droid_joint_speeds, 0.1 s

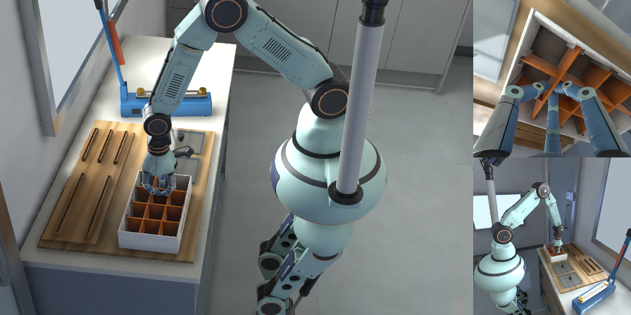R joints -13 40 115 0 22 -75, 422 107 67, -2 1 -100, 3 100 1, 6, tips 0 -14 146, 8 6 145, -6 6 144. Torso joints 318. Base. Camera 200 1283 1184, 1 -77 -64, -100 -7 7

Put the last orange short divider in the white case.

[0.00, -0.04, 0.01, 0.00, 0.03, 0.00, 0.93, 0.000, 0.000, 0.000, 0.000, 0.000, 0.000, 0.000, 0.000, 0.000, 0.000, 0.000, 0.000, 0.00]
